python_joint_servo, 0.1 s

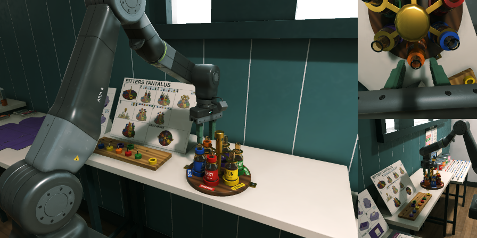R joints 6 41 77 0 62 110, 591 -121 120, 0 0 -100, -90 44 0, 43. Torso joints 476. Base. Camera -147 -441 494, 81 47 -35, 49 -87 -2
arm.servo_j([0.104, 0.709, 1.341, 0.003, 1.090, 1.922])
arm.gripper.move(0.043)
torso.move(0.476)
base.move(0.000, 0.000, 0.000)

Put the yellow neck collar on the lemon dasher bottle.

arm.servo_j([0.033, 0.679, 1.369, 0.003, 1.094, 1.992])
